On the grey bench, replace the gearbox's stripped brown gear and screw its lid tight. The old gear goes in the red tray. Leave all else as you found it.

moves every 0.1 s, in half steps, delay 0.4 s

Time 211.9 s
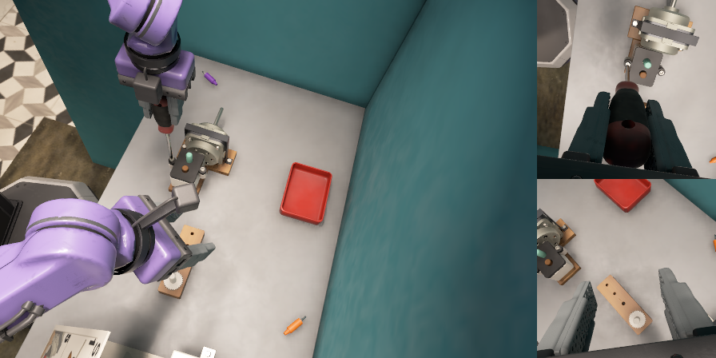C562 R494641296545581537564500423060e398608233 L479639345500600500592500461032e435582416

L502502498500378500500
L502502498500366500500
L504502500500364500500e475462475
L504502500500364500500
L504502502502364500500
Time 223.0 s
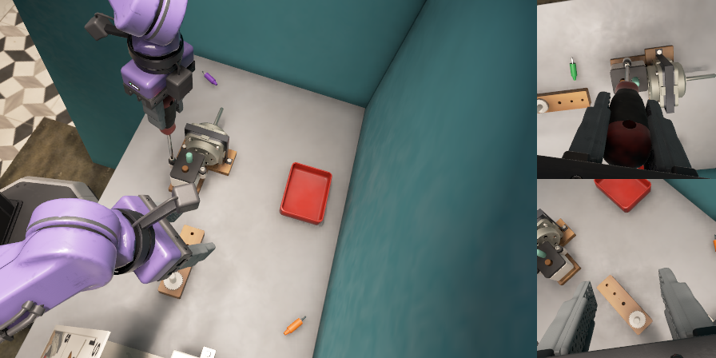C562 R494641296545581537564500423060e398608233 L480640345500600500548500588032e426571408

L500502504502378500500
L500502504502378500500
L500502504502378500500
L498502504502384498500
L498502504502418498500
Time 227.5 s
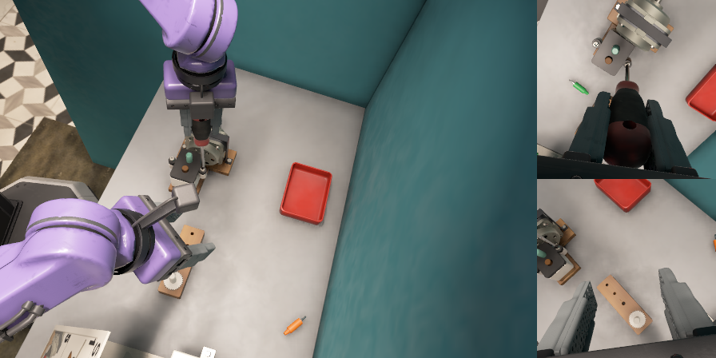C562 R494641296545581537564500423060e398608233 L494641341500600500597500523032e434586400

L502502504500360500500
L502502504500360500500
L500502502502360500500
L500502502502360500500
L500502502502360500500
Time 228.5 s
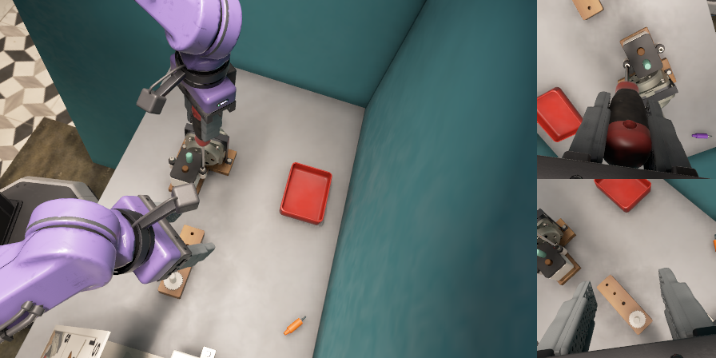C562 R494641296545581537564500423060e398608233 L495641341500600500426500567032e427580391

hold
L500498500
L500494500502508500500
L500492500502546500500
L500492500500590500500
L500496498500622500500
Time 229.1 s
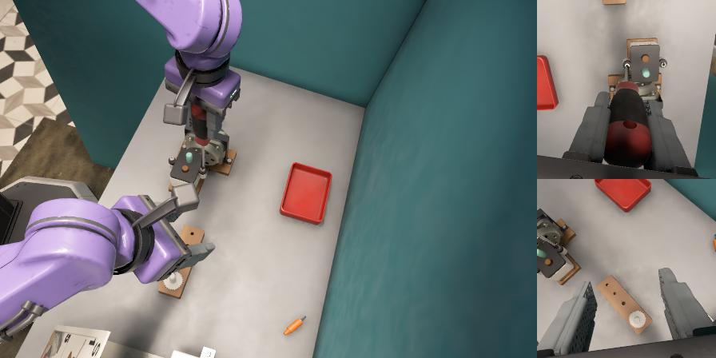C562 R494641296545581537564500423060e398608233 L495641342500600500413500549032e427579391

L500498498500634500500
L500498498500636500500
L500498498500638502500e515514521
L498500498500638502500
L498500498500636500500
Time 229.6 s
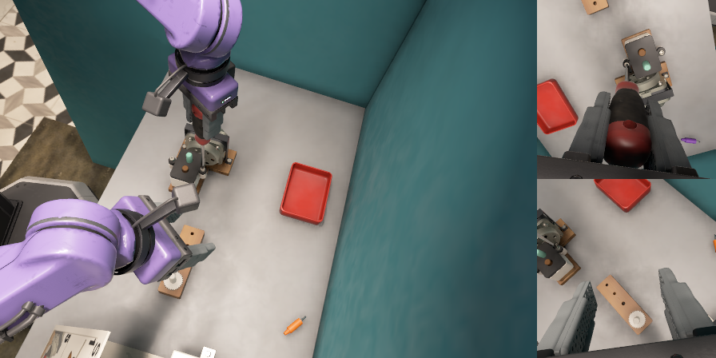C562 R494641296545581537564500423060e398608233 L495640341500600500448500585032e428580392

L498500498498636500500
L496498498498636500500
L496498500500638502500
L496500500500638500500e515518519
L498500500500638500500
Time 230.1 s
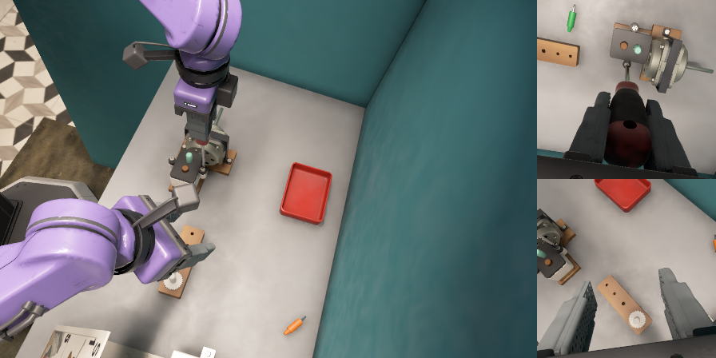C562 R494641296545581537564500423060e398608233 L495640341500600500545500590031e431583396

L498500500500636500500
L498498502500636500500
L496500502500628500500
L498504502500592500500
L498510500500542500500
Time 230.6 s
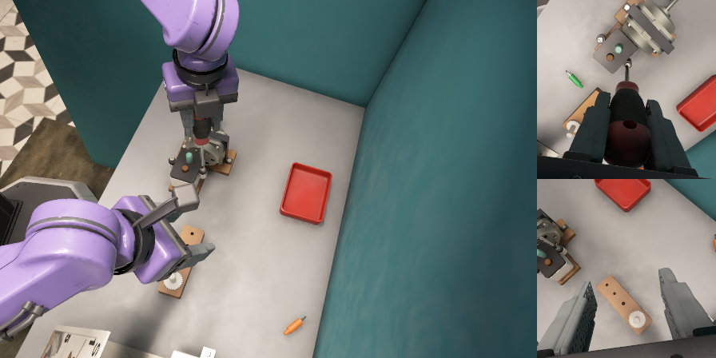C562 R494641296545581537564500423060e398608233 L494640341500600500600500509031e434586399

L500508500500472500500e500502504
L500506500500414500500e496494496
L500502500500378500500
L502502498500366500500
L502502500500362500500
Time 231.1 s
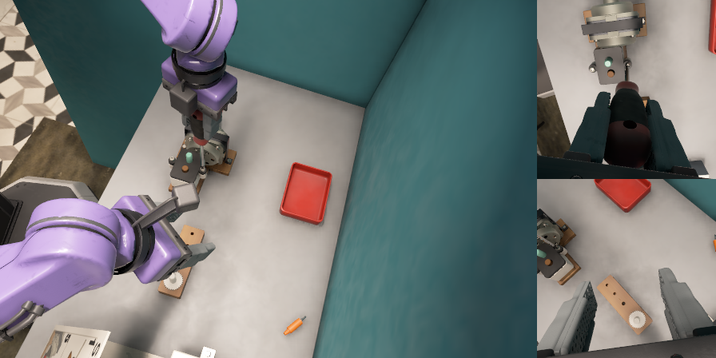C562 R494641296545581537564500423060e398608233 L494641341500600501583500444032e435588401

L504502500502362500500
L502502502502362500500e489488484
L502502502502364500500
L502502502502364500500
L502502504500364500500
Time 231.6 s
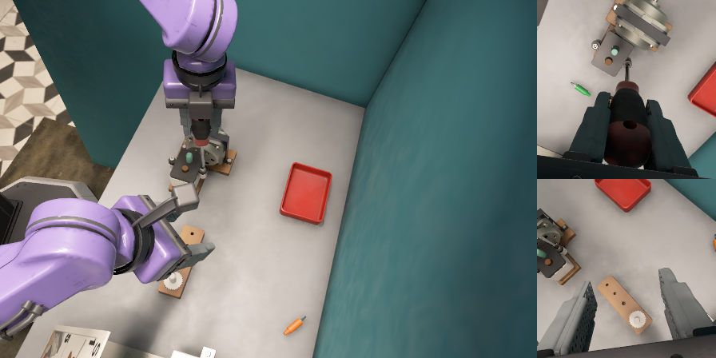C562 R494641296545581537564500423060e398608233 L494641341500600500596500529032e433584398

L502502504500362500500
L502504504502362500500
L500502502502362500500
L500502502502364500500e487494484
L500504504502364500500
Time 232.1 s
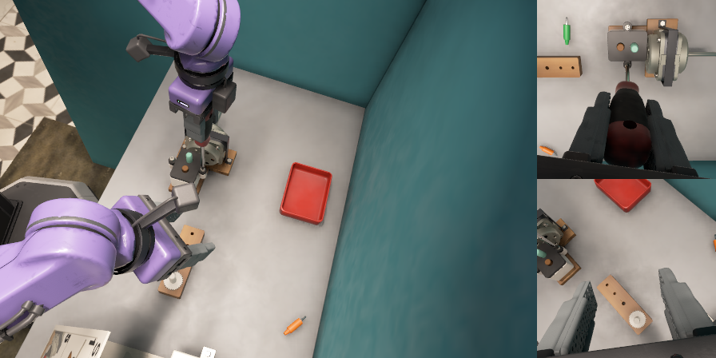C562 R494641296545581537564500423060e398608233 L494641341500600500526500596031e430582395

L500502504502370500500
L500498504502408500500
L500492502502458500500
L500492500500530500500
L500492500500586500500
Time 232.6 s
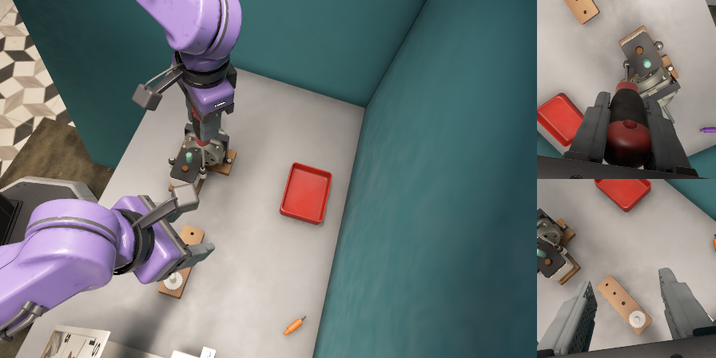C562 R494641296545581537564500423060e398608233 L495641341500600500432500573031e427580391

L500496498500622500500
L500498498500634500500
L500498498500636500500
L498500498500636500500e517510521
L498500498500636502500
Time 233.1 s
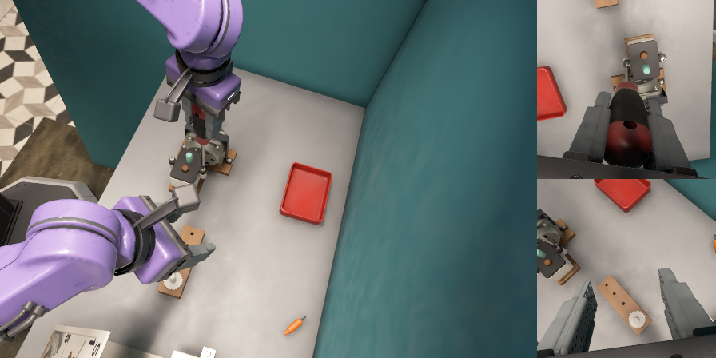C562 R494641296545581537564500423060e398608233 L495640341500600500432500573031e428580392

L498500498498636502500
L498500498498638502500
L498500498498638500500
L496500500500638500500
L496498500500636498500
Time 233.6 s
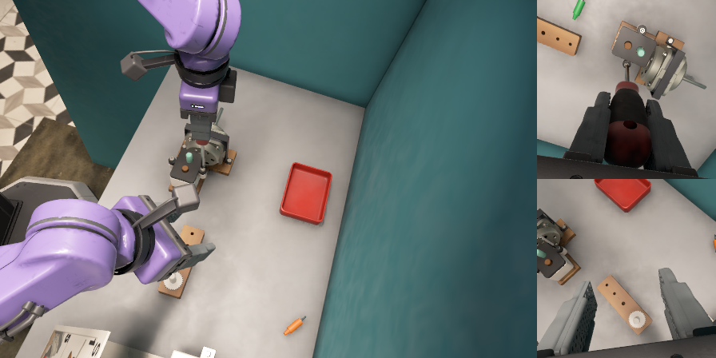C562 R494641296545581537564500423060e398608233 L494640341500600501525499597031e431583395

L496498502500636500500e515516521
L496498502500636500500
L498500502500638500500
L498502502500630500500
L498504500500592500500
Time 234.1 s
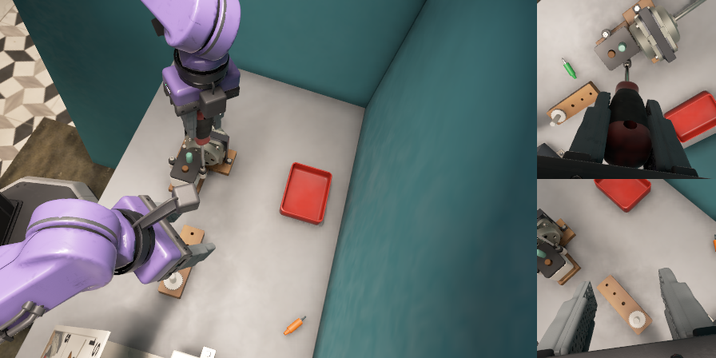C562 R494641296545581537564500423060e398608233 L494640341500600500596500529031e433585399

L498508500500540500500
L500508500500470500500
L500506500500416500500e496494494
L502502500500380500500
L502502498500366500500
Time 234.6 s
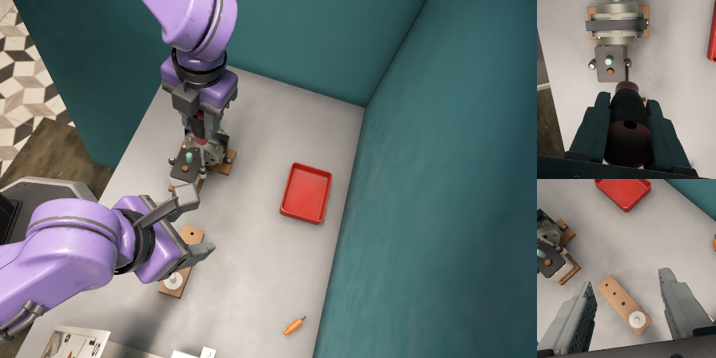C562 R494641296545581537564500423060e398608233 L493640341500600501583500445031e436588401

L502502500500362500500
L502502500502362500500
L502502500502362500500e489490482
L502502502502362500500
L502502502500362500500
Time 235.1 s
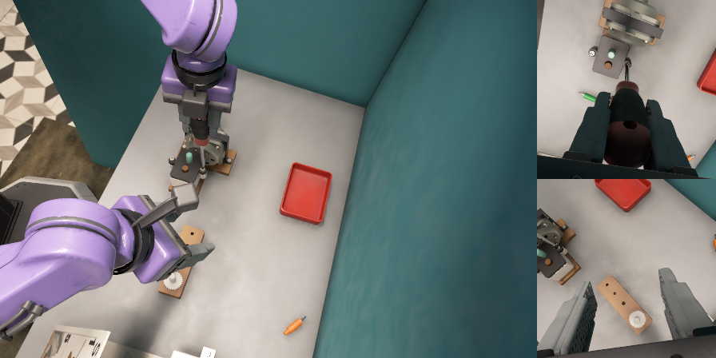C562 R494641296545581537564500423060e398608233 L494641341500600500600500508031e434585399

L502502504500362500500
L502502504500364500500
L502504502502364500500
L500502502502364500500
L500502502502362500500
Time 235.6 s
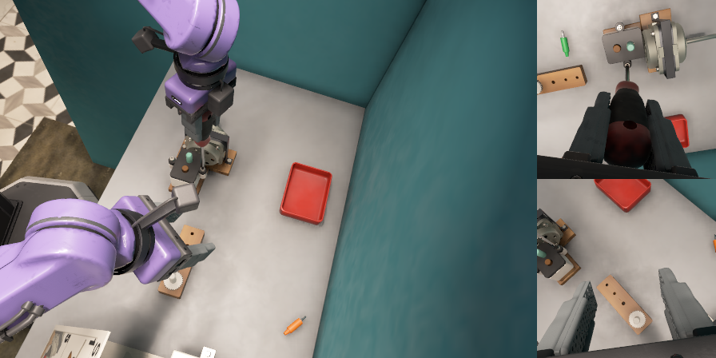C562 R494641296545581537564500423060e398608233 L494641341500600500545500589031e431582396

L500504504500362500500
L500504504500370500500e490494488
L500504504500408500500
L500504502502452500500
hold
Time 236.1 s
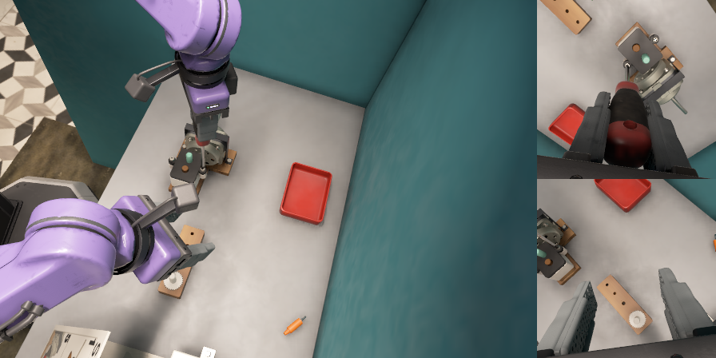C562 R494641296545581537564500423060e398608233 L495641341500600500448500585031e428580391

hold
hold
L500498502
L500492500500508500500
L500492500500546500500
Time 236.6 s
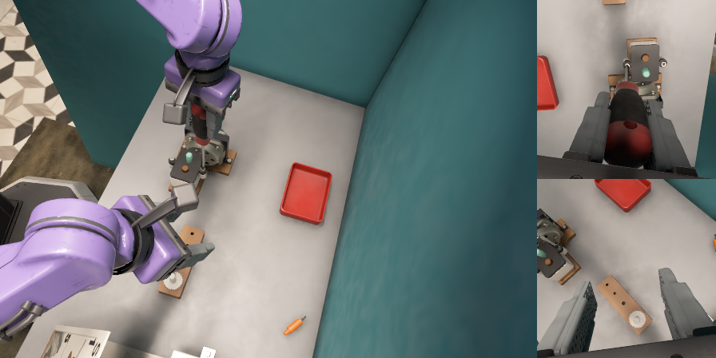C562 R494641296545581537564500423060e398608233 L495641342500600500413500549031e427579391

L500492498500590500500
L500496498500624500500
L500498498500634500500
L500500498500636500500
L500500498500636500500
L498500498500636500500e517514519
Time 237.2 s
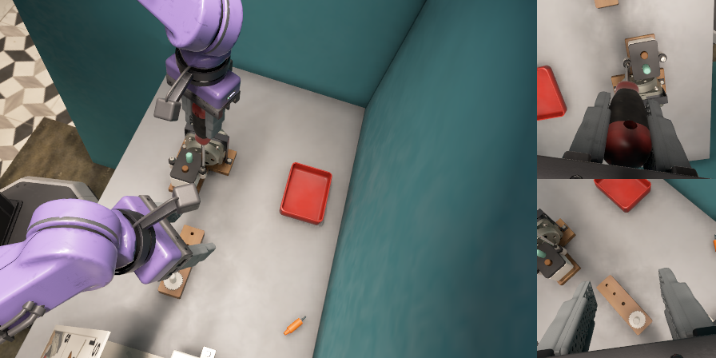C562 R494641296545581537564500423060e398608233 L495640341500600500432500573031e428580392

L498498498500636500500
L496498498500638500500
L498500500500638502500
L496500500500638502500
L496500500500636500500
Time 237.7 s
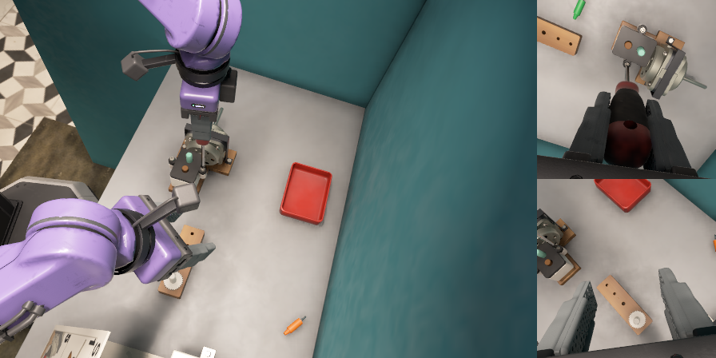C562 R494641296545581537564500423060e398608233 L495640341500600500525500597031e431582395

L496498500500636500500e513514522
L496500500500636500500
L498498502500638500500
L498500502498630500500
L498504502498592500500
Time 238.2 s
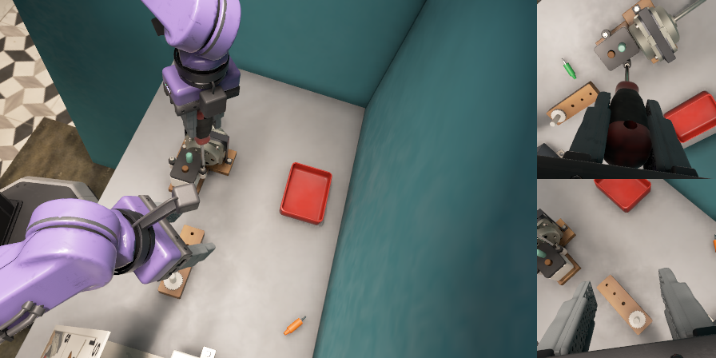C562 R494641296545581537564500423060e398608233 L494640341500600500596500529031e433585399

L498510500500540500500
L500508500500470500500
L500506498500416500500e498496490
L502502498500380500500
L502502498500366500500
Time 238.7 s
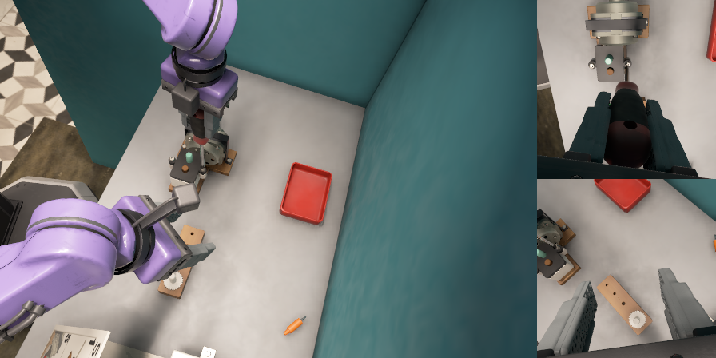C562 R494641296545581537564500423060e398608233 L493640341500600500583500445031e436588402

L502502500500362502500
L502502500500362500500
L502502500500362500500
L502502500502362500500e489490482
L502502502502362502500
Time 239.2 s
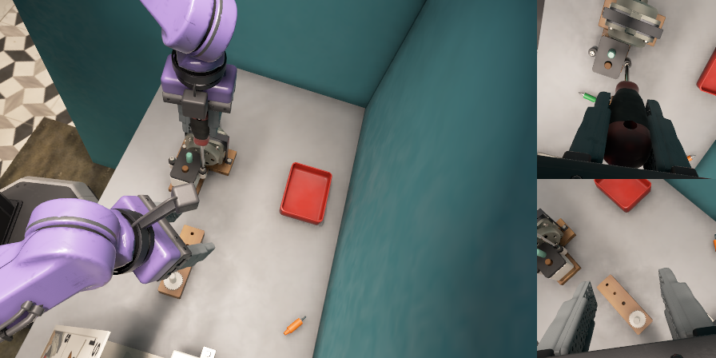C562 R494641296545581537564500423060e398608233 L494641341500600500600500508031e434585399

L502504502500362502500
L502504504500364500500
L500502504500364500500
L500504502502364500500
L500504502502362502500
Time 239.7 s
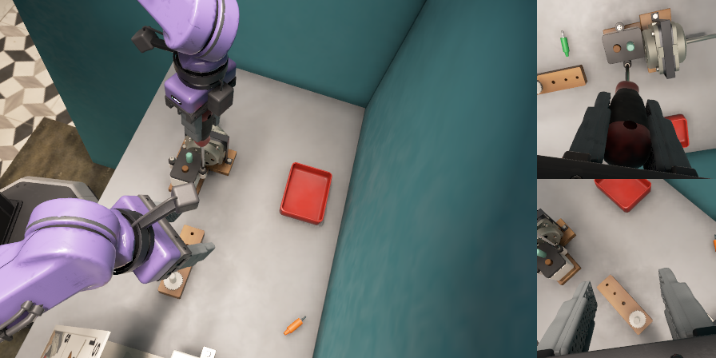C562 R494641296545581537564500423060e398608233 L494641341500600500545500589031e431583396

L500504502502362500500
L498502504502370500500e488492486
L498498504502408500500
L500492502500458500500
L500492500500530500500
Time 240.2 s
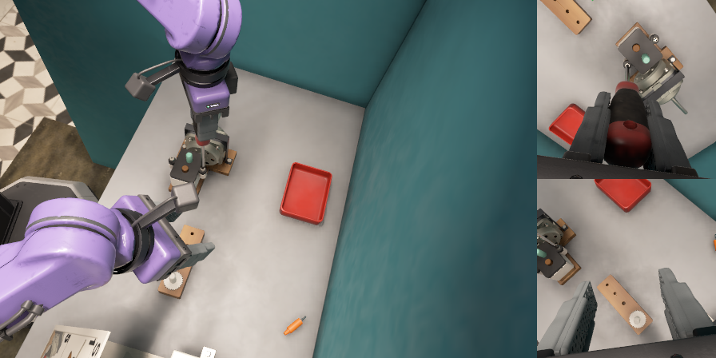C562 R494641296545581537564500423060e398608233 L495640341500600500448500585031e428580391

L500492500500586500500
L500496498500622500500
L500498498500634500500
L500500498500636500500
L500500498500636500500
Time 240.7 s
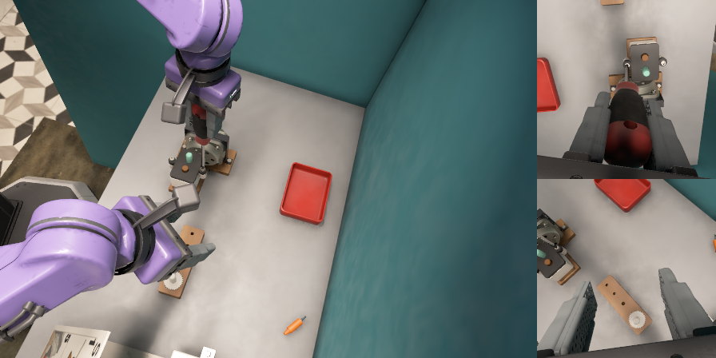C562 R494641296545581537564500423060e398608233 L495640341500600500420500560031e427579391

L498500498500636500500e517514519
L498498498500638500500
L498498498500638500500
L498500500500638500500
L496500500500636500500
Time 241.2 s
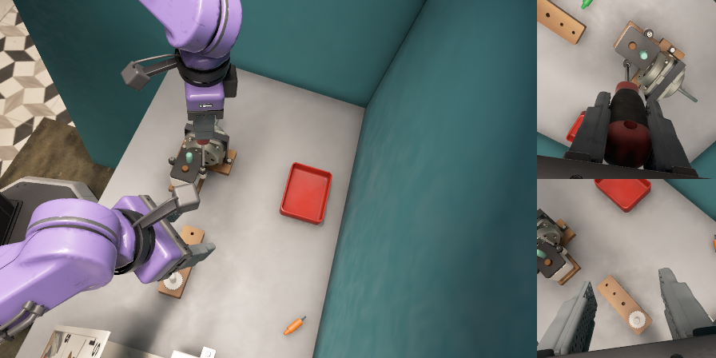C562 R494641296545581537564500423060e398608233 L495640341500600500505500600031e430582394

L496500500500636502500
L496498500500636500500e515516517
L496498502500638500500
L498498502500638500500
L498500502500630500500
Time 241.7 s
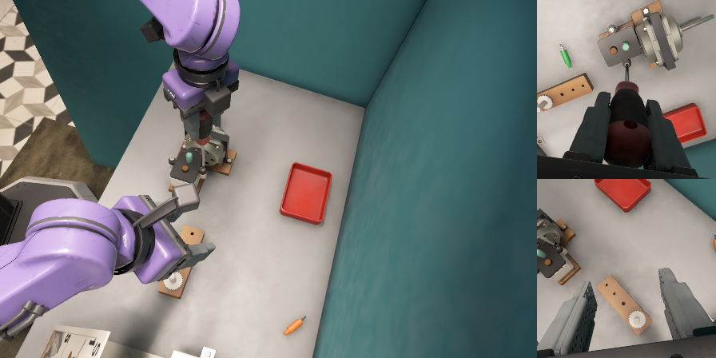C562 R494641296545581537564500423060e398608233 L494640341500600500588500548031e433584398

L498506502500592500500
L498510500500540500500
L500510500500470500500e502504502
L500504498500414500500e496496492
L502502498500378500500
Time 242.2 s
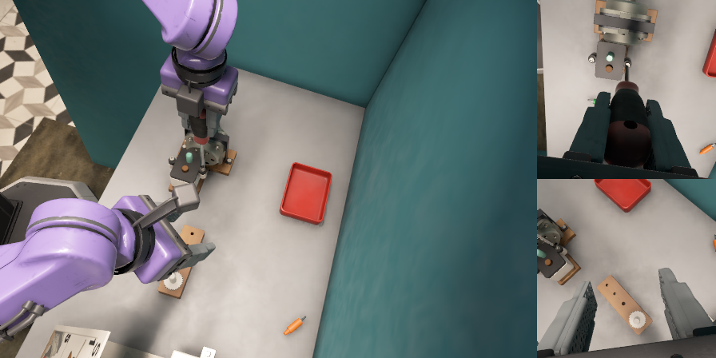C562 R494641296545581537564500423060e398608233 L494639341500600500588500453031e435588401

L502502498500366500500
L502502500500362500500
L502502500500362500500
L502502500500362500500e489488484
L502502502500364500500
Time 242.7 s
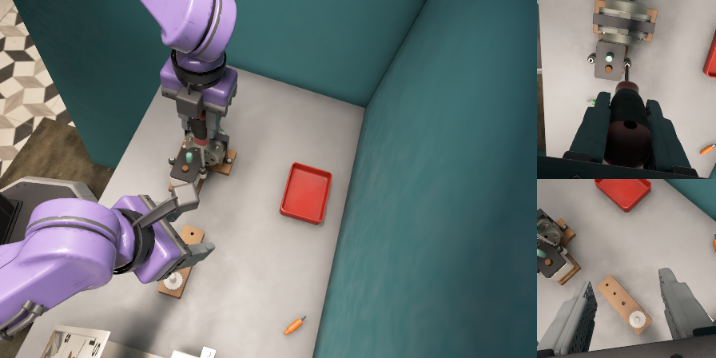C562 R494641296545581537564500423060e398608233 L494640341500600500599500489031e434586400

L502502502500364500500
L502504502500364500500
L502504502502362500500
L502504502502362502500
L502504502502362502500
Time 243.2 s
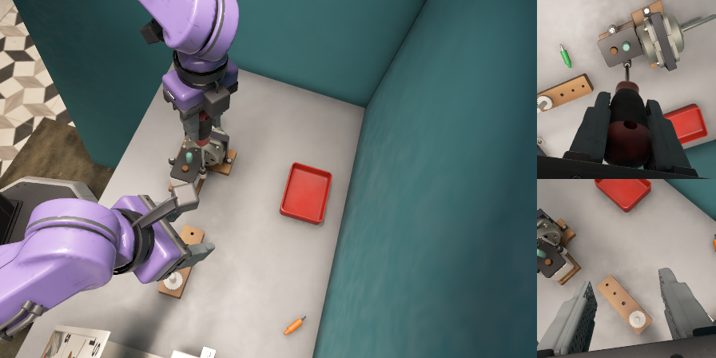C562 R494641296545581537564500423060e398608233 L494640341500600500562500578031e431583397

L500504504500364500500e492490486
L498504504502364500500
L498504504502370500500
L500504502502408500500
L500504502502452500500
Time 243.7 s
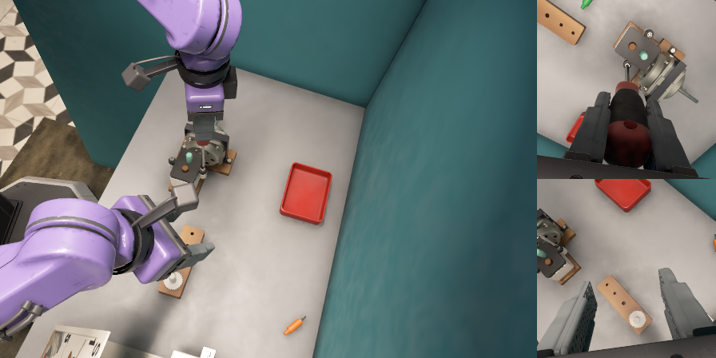C562 R494641296545581537564500423060e398608233 L495640341500600500476500597031e429581393

hold
hold
hold
L500498502
L500492502500508500500
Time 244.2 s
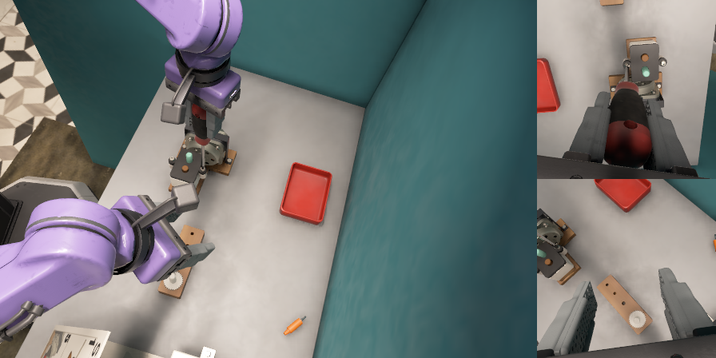C562 R494641296545581537564500423060e398608233 L494640341500600500413500549031e426579390

L500492500500546500500
L500492500500588500500
L500496498500622500500
L500498498500634500500
L502500498500638500500
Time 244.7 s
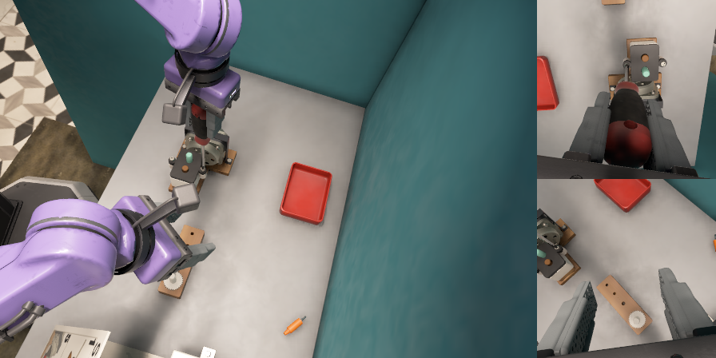C562 R494641296545581537564500423060e398608233 L495640342500600500416500554031e426579391

L500500498500638500500e517514519
L498500498500638500500
L498498498500636500500
L498498498500636500500
L498500498500636500500
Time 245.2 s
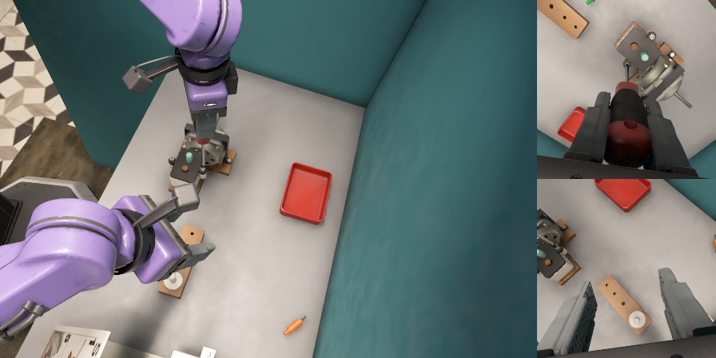C562 R494641296545581537564500423060e398608233 L495639341500600500496500600031e429581393

L496500498500638500500
L496500500500638502500e515518519
L496498502500638500500
L496500502500636500500
L498500502500636500500
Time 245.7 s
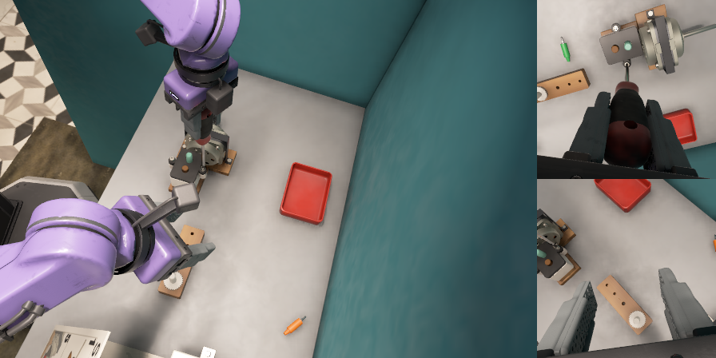C562 R494641296545581537564500423060e398608233 L494640341500600500582500557031e432584397

L496500502500630500500
L498504502500592500500
L498510500500542500500e508512510
L500510500500470500500e504506500
L500506498500414500500
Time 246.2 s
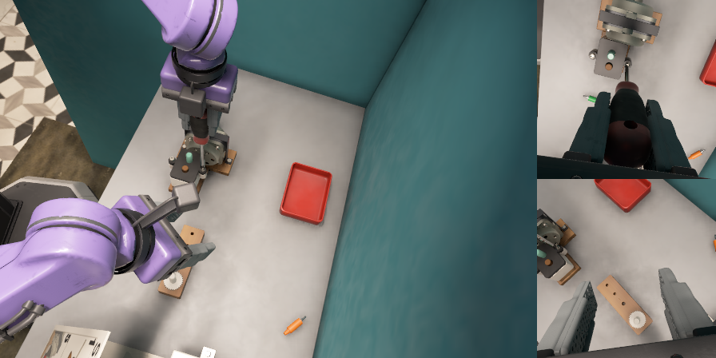C562 R494641296545581537564500423060e398608233 L494639341500600500592500461031e435587401

L502502498500378500500
L502502498500364500500
L502502498500362500500
L502502500500362500500
L502502500500362500500e489490484
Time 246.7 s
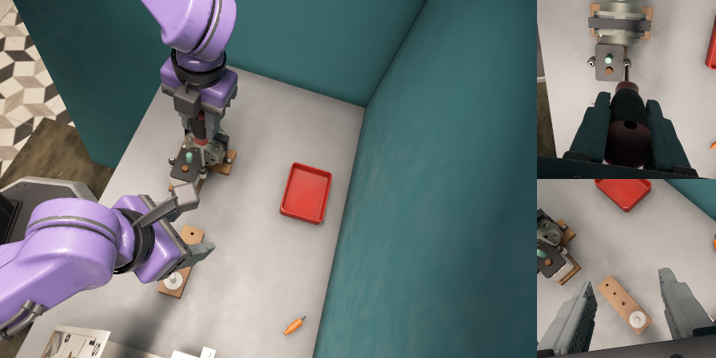C562 R494641296545581537564500423060e398608233 L494640341500600500598500478031e435587401

L504502502500362500500
L502502502500362500500
L502502502500362500500
L502502502500362500500
L502502502502364500500
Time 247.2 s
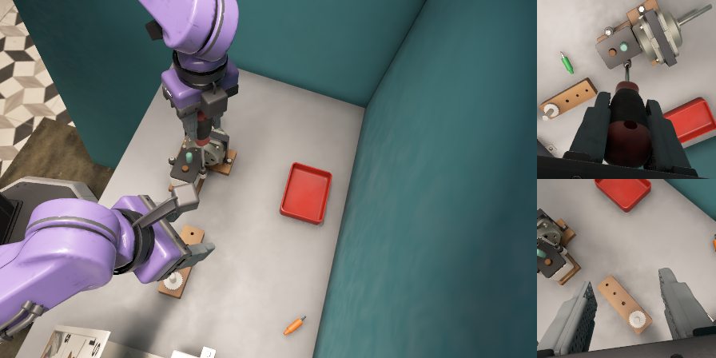C562 R494641296545581537564500423060e398608233 L494640341500600500570500572031e432584397

L500504502502364500500
L500504504502364500500
L500504504500362500500e490490488
L500502504500370500500
L500498504500408500500
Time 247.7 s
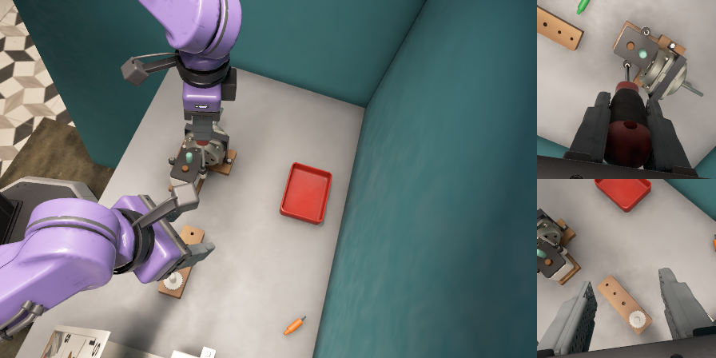C562 R494641296545581537564500423060e398608233 L495640341500600500476500597031e429581393

L500492502502458500500
L500492500502530500500
L500492498502586500500
L500496498500622500500
L500498498500634500500
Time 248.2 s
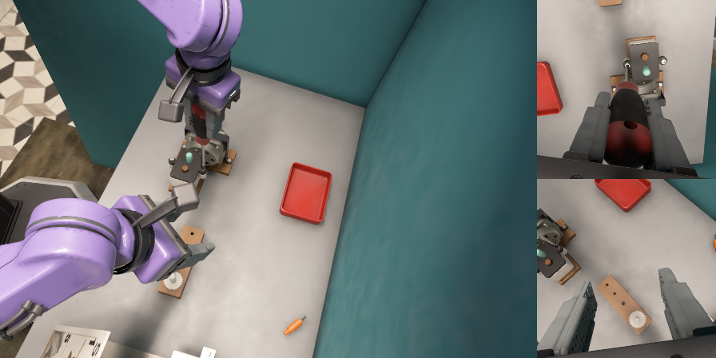C562 R494641296545581537564500423060e398608233 L495640342500600500414500551031e427579391

L500500498500636500500
L498500498500636500500
L498500498500636502500e517516519
L498498498500638502500
L498498498500638502500
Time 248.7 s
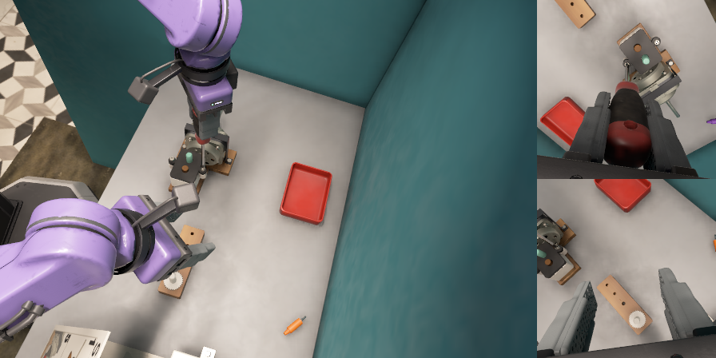C562 R494641296545581537564500423060e398608233 L495639341500600500476500597031e428581393

L498500500498638500500
L496500500498636500500
L496500500500636500500
L496498500500636500500e515518519
L496500500500638500500
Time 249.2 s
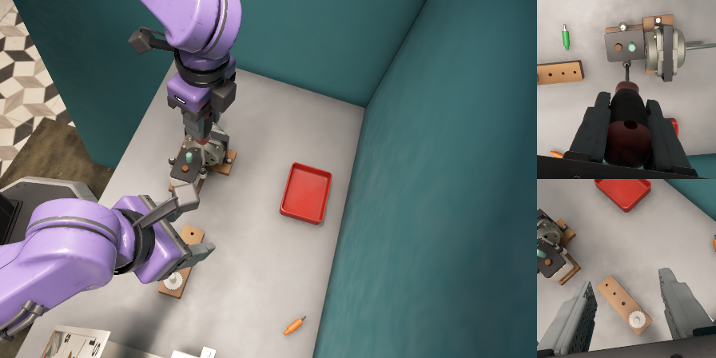C562 R494641296545581537564500423060e398608233 L494639341500600500570500572031e432583396

L498500502500638500500
L498500502500630500500
L498504502500592500500
L498508500500540500500
L500508500500470500500
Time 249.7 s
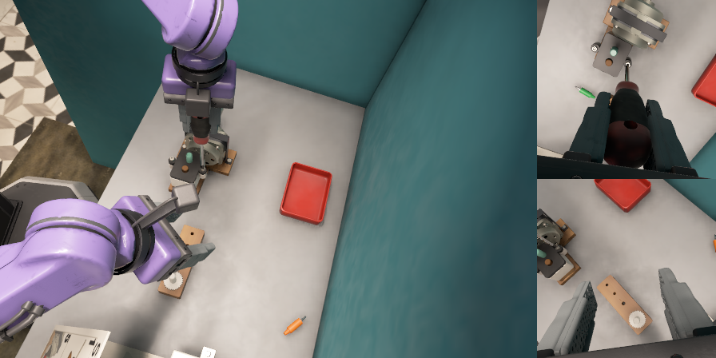C562 R494641296545581537564500423060e398608233 L494639341500600500598500479031e435587400

L500506500500414500500e496494494
L502502498500378500500
L502502498500366500500
L502502498500362500500
L502502500500362500500
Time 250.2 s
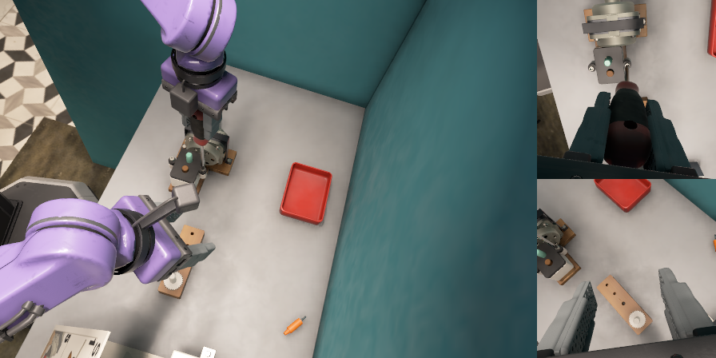C562 R494641296545581537564500423060e398608233 L494640341500600500592500461031e435587401

L502502500500362500500
L502502502500364500500e489490484
L502502502500364500500
L502504502500364500500
L502504502500362500500
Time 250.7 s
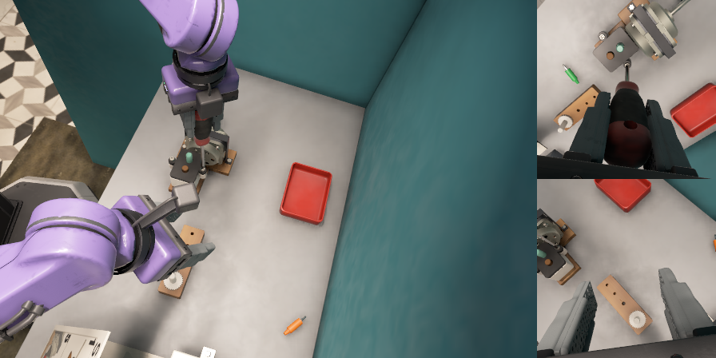C562 R494641296545581537564500423060e398608233 L494640341500600500583500556031e432584397

L502504502502362500500
L500504502502362500500
L500504502502364500500e490492486
L500504504500364500500
L500502504500370500500
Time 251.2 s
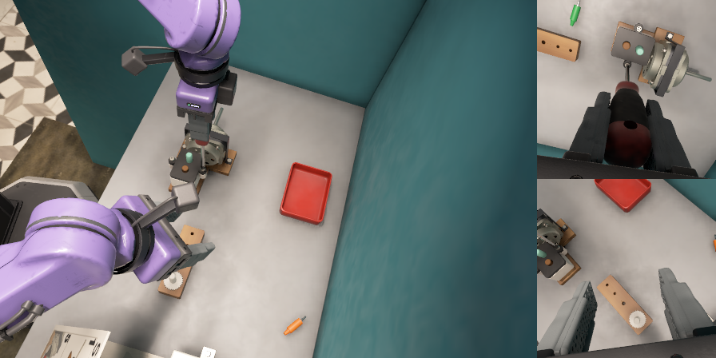C562 R494640296545581537564500423060e398608233 L495640341500600500496500600031e429581394

L500504504500408500500
L500504502502450500500
hold
hold
hold
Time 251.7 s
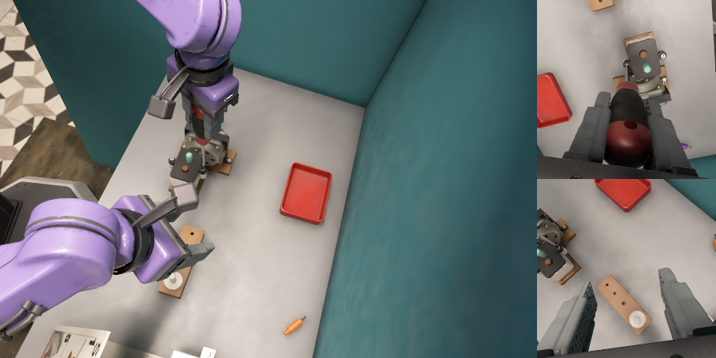C562 R494641296545581537564500423060e398608233 L495640342500600500416500555031e427579391

L500498502
L500492502500510500500
L500492500500548500500
L500492500500590500500e515508515
L500496498500622500500
L500498498500634502500
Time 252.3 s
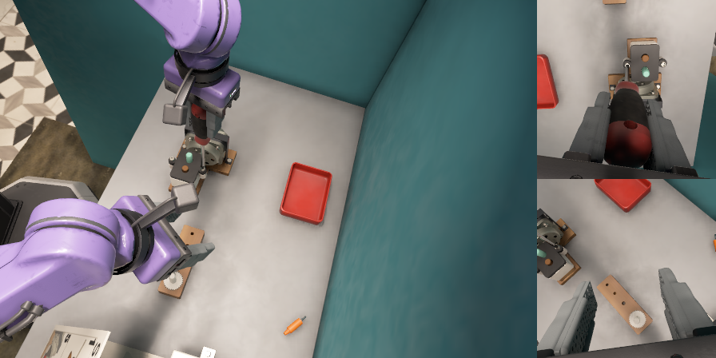C562 R494641296545581537564500423060e398608233 L494640342500600500413500549031e426579390

L502500498500636502500
L500500498500636502500
L498500498498636500500
L496498498498638500500e515510521
L496500498500638500500
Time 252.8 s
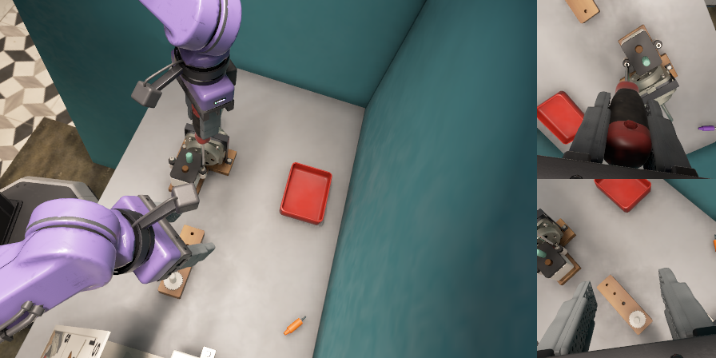C562 R494641296545581537564500423060e398608233 L495639341500600500466500594031e429581393

L498498498500638500500
L498500498500636500500
L496498500500636500500
L496500500500636500500e515518519
L496500502500638500500
